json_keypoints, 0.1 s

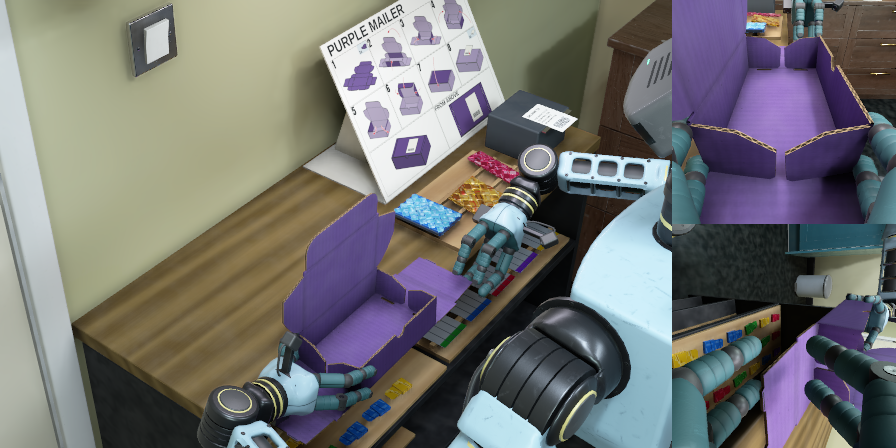R 422 -159 816, -9 87 -49, -4 49 87, 30, tips 19 -23 131, 19 23 131, -19 23 131, -19 -23 131. L 444 145 830, 9 -95 -30, -100 -9 0, 112, tips 18 61 131, 19 -67 130, -19 -66 131, -19 62 133. Base. Camera -275 907 1879, 54 -58 -61, -73 -69 1
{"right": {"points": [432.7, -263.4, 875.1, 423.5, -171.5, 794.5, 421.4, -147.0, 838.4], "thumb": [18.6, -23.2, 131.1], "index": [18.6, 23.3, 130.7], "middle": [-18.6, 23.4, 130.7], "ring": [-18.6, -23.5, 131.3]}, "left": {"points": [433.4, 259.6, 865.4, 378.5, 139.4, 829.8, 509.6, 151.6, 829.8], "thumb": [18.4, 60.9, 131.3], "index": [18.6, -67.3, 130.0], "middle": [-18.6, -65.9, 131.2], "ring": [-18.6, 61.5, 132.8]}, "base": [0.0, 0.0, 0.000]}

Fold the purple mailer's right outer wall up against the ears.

{"right": {"points": [444.5, -255.9, 901.2, 435.2, -161.9, 823.1, 433.1, -138.6, 867.3], "thumb": [18.6, -23.1, 131.1], "index": [18.6, 23.9, 130.8], "middle": [-18.6, 23.3, 130.8]}, "left": {"points": [433.4, 258.5, 862.6, 385.6, 138.9, 827.7, 502.0, 149.6, 827.2], "thumb": [18.0, 44.0, 134.5], "index": [18.6, -43.3, 136.2], "middle": [-18.6, -19.9, 135.3], "ring": [-18.6, 20.2, 136.3]}}
